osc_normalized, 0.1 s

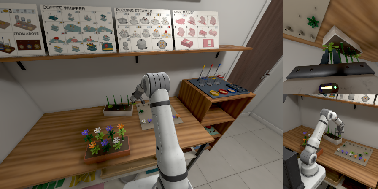R 741 56 179, 42 25 -87, -53 85 -2, 12. Base. Camera 10 131 765, 81 -18 -56, -21 -98 0

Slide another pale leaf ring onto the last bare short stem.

[0.045, 0.115, 0.043, 0.000, 0.000, 0.000, 1.00, 0.000, 0.000, 0.000]
